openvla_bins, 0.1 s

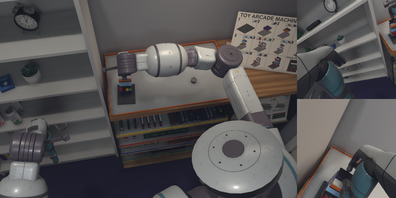R -122 -137 1345, -1 49 87, -8 -87 49, 14, tips 25 34 133, 26 80 135, 9 56 79. L -369 163 982, 0 55 83, 47 73 -49, 119, tips 21 14 152, 30 -130 154, 6 -130 154. Camera 1183, 0 -55 -83

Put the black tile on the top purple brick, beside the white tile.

128 129 129 128 128 128 0 128 128 128 128 128 128 128 128 128 128 128 128 128 128 128 255 128 128 128 128 128 128 128 128 128
